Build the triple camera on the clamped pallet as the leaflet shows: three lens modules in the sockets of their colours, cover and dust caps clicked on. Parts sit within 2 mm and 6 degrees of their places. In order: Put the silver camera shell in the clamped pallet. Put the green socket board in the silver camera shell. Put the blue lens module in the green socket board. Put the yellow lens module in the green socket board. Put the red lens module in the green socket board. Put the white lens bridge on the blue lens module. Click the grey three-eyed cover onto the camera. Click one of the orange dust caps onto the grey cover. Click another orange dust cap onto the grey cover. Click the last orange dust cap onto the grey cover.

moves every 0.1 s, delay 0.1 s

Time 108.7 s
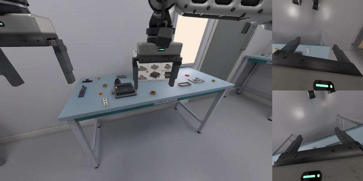C531 R514538318500600500401500488110e580494292 L443527301500600500401500488110e395486249

hold
B503500500
B511500501
B522500502
B533500503
B543500504
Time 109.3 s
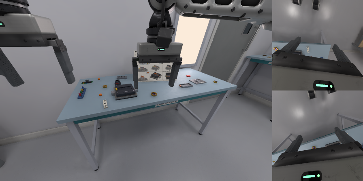C531 R514538318500600500401500488110e581494291 L443527301500600500401500488110e395486248

B551500505
B557500505
B562501505
B565501506
B566500506
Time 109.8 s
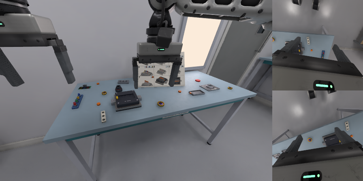C531 R514538318500600500401500488110e581494289 L443527301500600500401500488110e396486246

B565500506
B562500506
B557500505
B550500504
B542501504
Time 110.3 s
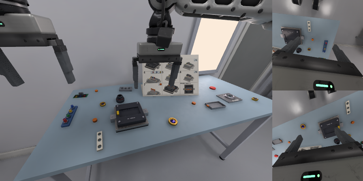C531 R514538318500600500401500488110e581494289 L443527301500600500401500488110e396486247

B533501503
B523500502
B512500501
hold
hold
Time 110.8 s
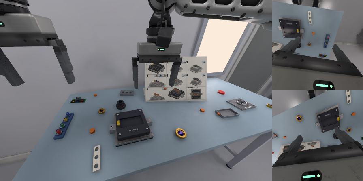C531 R514538318500600500401500488110e580494292 L443527301500600499401500488110e395486249

hold
hold
hold
hold
R510504502500504500462
R522508505500508500500
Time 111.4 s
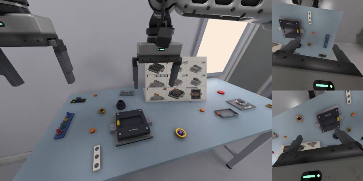C531 R515538318500600500401500489110e581494292 L443527301500600500401500488110e395486249

R535513508500513500500
R544516511500517500500
R549518512500519500500e536516485
R552519512500519500500e534516482
R552519512500520500500e532517482
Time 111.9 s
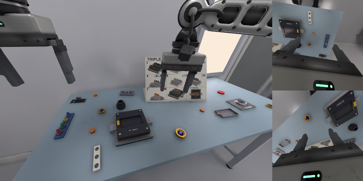C531 R537546323500600500402500518072e596501287 L443527301500600500401500488110e395486249

R552519512500520500500e529519482
R552519512500520499500e526519482
R553519513500520499500e523520483
R552519513500519500500e520519483
R552519512500519500500e517518484
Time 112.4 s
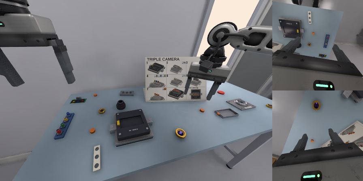C531 R565557330499600500415500553072e611511277 L443527301500600500401500488110e395486249

R552519512500520499500e514516486
R553519512500520499500
R552519512500520499500
R552519512500520499500
R552519513500520500500
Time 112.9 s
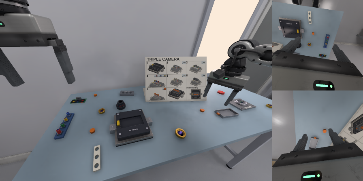C531 R594567337500600499441500581072e619520270 L443527301500600500401500488110e395486249

R552519513501519500500
R552519512501519499500
R551519512500519499500e496500507
R545520511500517499500e495502510
R536520510501514499500e496509511
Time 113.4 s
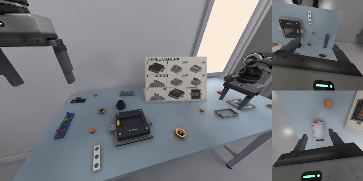C531 R623578343500600499474501597072e619524271 L443527301500600500401500488110e395486249

R521520506501508500500
R507517503
R500509502
R500503501
hold
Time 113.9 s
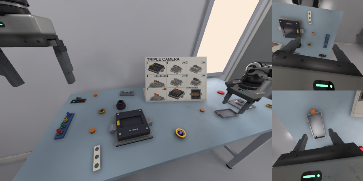C531 R630587345500600500484500599072e618528274 L443527301500600500401500488110e395486249

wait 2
R497505500
R494511499
R494515499500499500500
R496516500
R498515500
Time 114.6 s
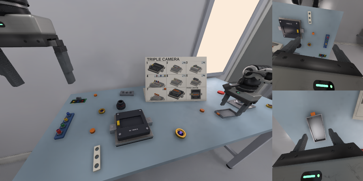C531 R629591345500600500483500599072e619529274 L443527301500600500401500488110e395486249

R499512500
R499507500
hold
hold
hold
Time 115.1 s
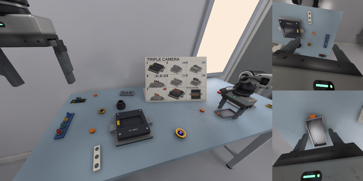C531 R628596345500600500483500599072e619530274 L443527301500600500401500488110e395486249

R501500500500500500460
R501500500500500500460
R500500500500500500460
R499500500500500500490
R500500500500500500490
R500500500500500500490
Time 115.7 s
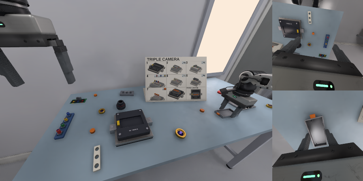C531 R628596345500600500483500599051e619530274 L443527301500600500401500488110e395486249

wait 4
R499488500
R497475499500502500500
R486465498500509500500
R473463496500518500500
R458473494500528500500e502490493
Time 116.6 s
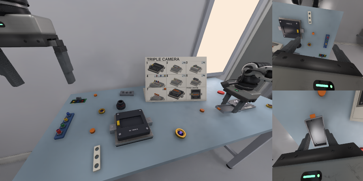C531 R624585344500600500493500600051e619528272 L443527301500600500401500488110e395486249

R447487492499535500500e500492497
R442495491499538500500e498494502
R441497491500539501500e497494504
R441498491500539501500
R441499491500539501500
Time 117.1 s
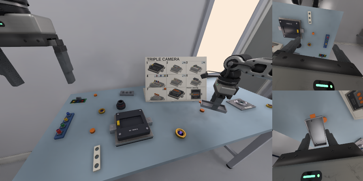C531 R594578340501600500556499583051e619524271 L443527301500600500401500488110e395486249

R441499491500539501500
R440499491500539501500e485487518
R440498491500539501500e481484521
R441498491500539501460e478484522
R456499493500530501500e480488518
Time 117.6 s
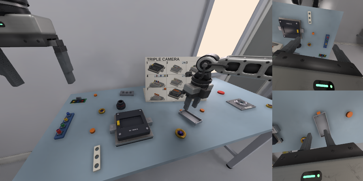C531 R562578335500600500597500524041e612518280 L443527301500600500401500488110e395486249

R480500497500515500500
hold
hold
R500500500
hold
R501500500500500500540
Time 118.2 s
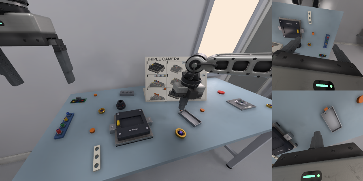C531 R554577334500600500600500504000e607514285 L443527301500600500401500488110e395486249

R506503501500496500540
R513507503500491500540
R522511504500486501532
R530514506500482500500
R531515506500481500500
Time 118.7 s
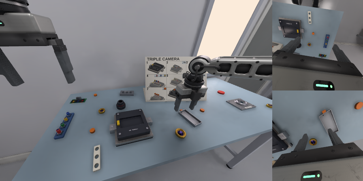C531 R559580335500600500599500516072e609517283 L443527301500600500401500488110e395486249

R527514505500482500500
R518513503500488500500
R509512502500494499500
R503508501
hold
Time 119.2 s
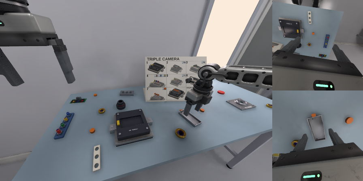C531 R571587337500600500591500541072e614522279 L443527301500600500401500488110e395486249

hold
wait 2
R499507499
R499515498
R499518498
R499515499
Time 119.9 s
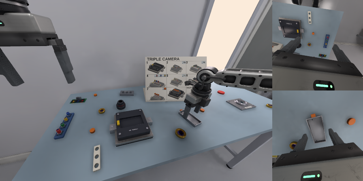C531 R571591337500600500591500542072e614523280 L443527301500600500401500488110e395486249

R500509500
hold
hold
hold
R500500500500500501460
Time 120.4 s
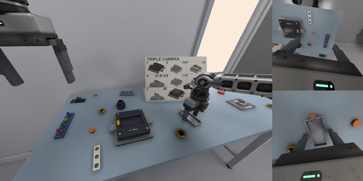C531 R571596336500600500591500542072e614525280 L443527301500600500401500488110e395486249

R500500500500500501460
R500500500500500500460
R500500500500500500490
R500500500500500500490
R500500500500500500490
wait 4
R499489500e499493499
R497477499500502500500
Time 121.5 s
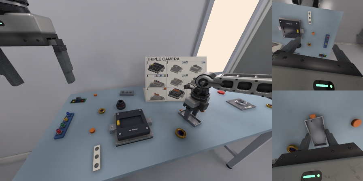C531 R571596336500600500591500542051e614525280 L443527301500600500401500488110e395486249

R488466498500508500500
R477463496500515500500
R462471494500524500500
R451484492499532500500e478481519
R446492491499536500500e472480522
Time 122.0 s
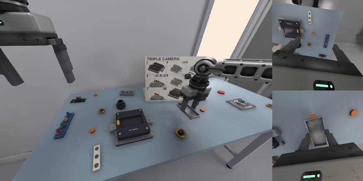C531 R561580335500600500598500520051e610518282 L443526301500600500401500488110e395486249

R445496491500537500500e468482523
R444497491500537500500e466484522
R444497490500537501500e462484521
R444497490500537501500e459485519
R445497491500537501500e456485516
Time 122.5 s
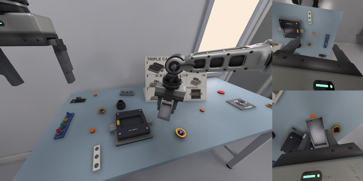C531 R531577329500600500588500453051e592508294 L443527301500600500401500488110e395486249

R445497491500537501500
R445497491500536500500
R450497492500533500500
R458500493500528501500
R474506496500518501500
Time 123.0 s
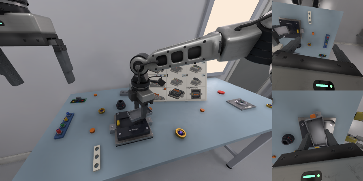C531 R501576325501600500540500408051e566501301 L443527301500600500401500488110e395486249

R488511498500509500500
R497508499
R500503500
hold
hold
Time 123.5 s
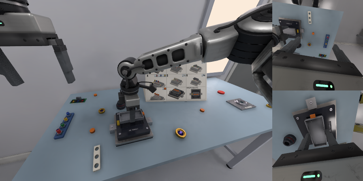C531 R494579323500600500523500403051e559501302 L443527301500600500401500488110e395486249

hold
R500506500
R500513500
R500515500
R500513499
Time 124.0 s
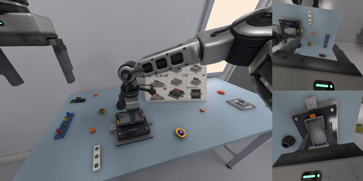C531 R494583323500600500523500403051e558503303 L443527301500600500401500488110e395486249

R500510499
R500508500
hold
R500502500
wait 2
R500501500500500500513
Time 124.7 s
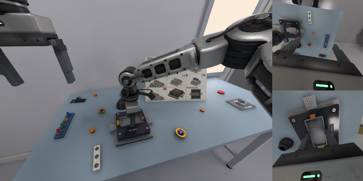C531 R494587323500600500523500403051e558505304 L443527301500600500401500488110e395486249

R500500500
R500499500
hold
hold
hold
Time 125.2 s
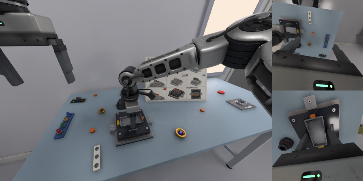C531 R494586323500600500523500403064e558504304 L443527301500600500401500488110e395486249

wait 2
R501489500500499500500 L498508508500501500460
R504478499500496500500 L497518518500502500460
R517476494500483500500 L495528529500503500460
R533480488500469500500 L493535536500504500476
R543485484500460500500 L492539540500505500500e505513525
